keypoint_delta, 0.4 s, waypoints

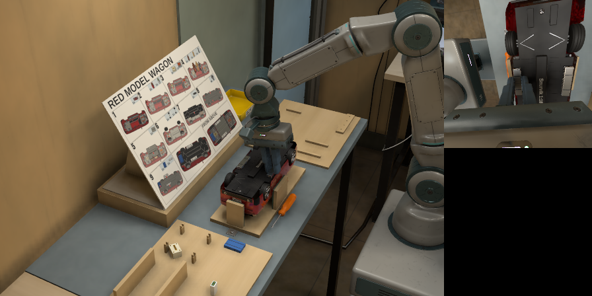R 112 869 1174, 15 99 -8, -87 17 46, 12. Camera 983, -1 57 82, 100 2 0

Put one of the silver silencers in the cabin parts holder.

R498485498492500505513497494
